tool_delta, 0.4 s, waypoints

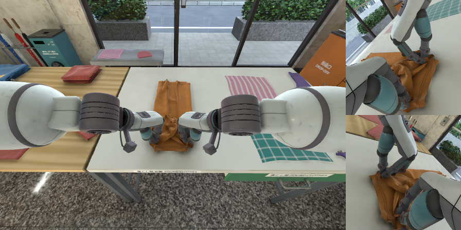R 61 453 280, 0 100 1, -67 -1 74, 0, tips 18 53 152, 31 65 154, 4 63 155. L -75 453 282, 0 100 0, -67 0 -74, 0, tips 20 -52 153, 30 -62 155, 6 -64 154. Base. Head 0 48. Camera 1275, 0 74 67, 100 0 0

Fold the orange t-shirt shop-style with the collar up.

R497502491500500500501t507530486i498481492m503488494 L498498491500500500500t505467485i498523489m501511495 B500500500
